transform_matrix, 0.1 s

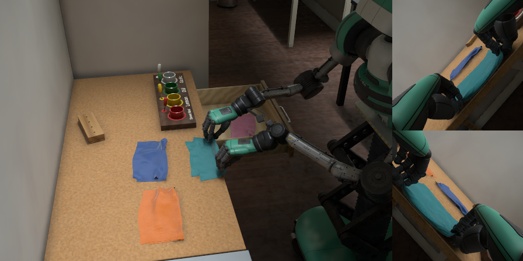R 626 -97 824, 42 -1 -91, 88 25 40, 0, tips 15 38 125, 22 49 125, 4 48 125, -13 47 121, -27 49 109. L 603 68 824, 41 1 -91, -89 24 -40, 0, tips 15 -48 122, 20 -62 124, 3 -56 125, -13 -55 122, -27 -58 110. Base. Camera 841 1223 1763, -10 -82 -56, -99 13 -1
right matrix: -0.226 0.881 0.415 0.626 0.968 0.251 -0.005 -0.097 -0.109 0.401 -0.910 0.824; gripper: 0.000; thumb: 0.015 0.038 0.125; index: 0.022 0.049 0.125; middle: 0.004 0.048 0.125; ring: -0.013 0.047 0.121; little: -0.027 0.049 0.109
left matrix: -0.218 -0.885 0.411 0.603 -0.970 0.244 0.012 0.068 -0.110 -0.396 -0.912 0.824; gripper: 0.000; thumb: 0.015 -0.048 0.122; index: 0.020 -0.062 0.124; middle: 0.003 -0.056 0.125; ring: -0.013 -0.055 0.122; little: -0.027 -0.058 0.110
base: 0.000 0.000 0.000

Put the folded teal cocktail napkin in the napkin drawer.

right matrix: -0.224 0.879 0.421 0.624 0.969 0.249 -0.003 -0.097 -0.108 0.407 -0.907 0.822; thumb: 0.017 0.060 0.116; index: 0.020 0.037 0.120; middle: 0.005 0.042 0.122
left matrix: -0.218 -0.883 0.416 0.601 -0.970 0.243 0.008 0.068 -0.108 -0.402 -0.909 0.823; thumb: 0.017 -0.063 0.115; index: 0.020 -0.055 0.122; middle: 0.004 -0.051 0.122; ring: -0.013 -0.056 0.122
